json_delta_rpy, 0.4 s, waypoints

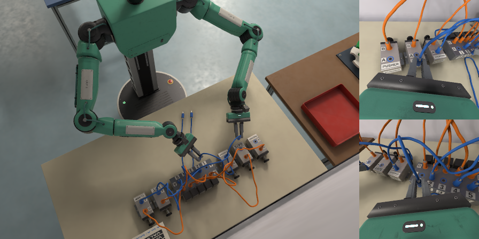R 747 -39 92, 76 38 -53, 45 -89 0, 13. L 744 196 92, 78 -33 -53, -38 -92 1, 13. Base. Camera 1056 -305 1389, -37 20 -91, 47 88 -1

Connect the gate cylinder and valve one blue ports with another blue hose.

{"right": {"position": {"x": 44.2, "y": 13.3, "z": -1.4}, "rotation": {"roll": 0.0, "pitch": 0.1, "yaw": 0.5}, "grip": 0.00}, "left": {"position": {"x": 44.1, "y": -10.4, "z": -2.3}, "rotation": {"roll": -0.6, "pitch": -1.3, "yaw": 0.0}, "grip": 0.00}, "base": {"forward": 0.0, "left": 0.2, "turn_left": 0.0}}
